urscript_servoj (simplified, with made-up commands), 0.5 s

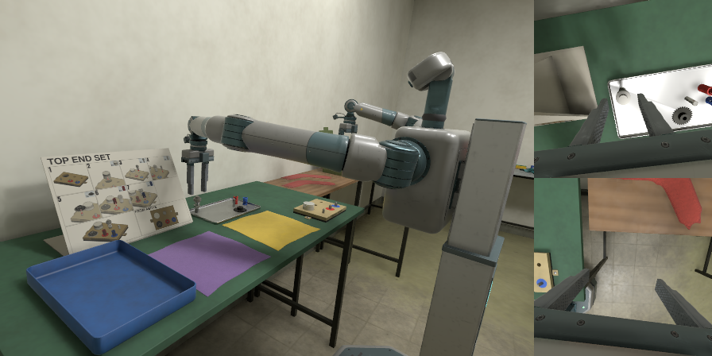R joints 114 64 -99 86 -81 103 -158, 589 -520 232, 0 0 -100, 0 -100 0, 128. L joints 97 28 -101 50 -81 87 -154, 791 322 101, 0 0 -100, 9 -100 0, 57. Torso joints 635. Base. Camera -190 1039 448, 63 -74 -23, -74 -66 8
right: servoj([1.9826, 1.1217, -1.7243, 1.5011, -1.4083, 1.7981, -2.7567])
right: rq_move(0)
left: servoj([1.6859, 0.4958, -1.7584, 0.8764, -1.4069, 1.5272, -2.6820])
left: rq_move(142)
set_torso([0.635])
set_base([0.000, 0.000, 0.0000])

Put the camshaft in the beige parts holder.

left: servoj([1.6341, 0.4951, -1.7618, 0.8797, -1.4237, 1.4751, -2.6770])
set_base([0.000, 0.000, -0.0003])
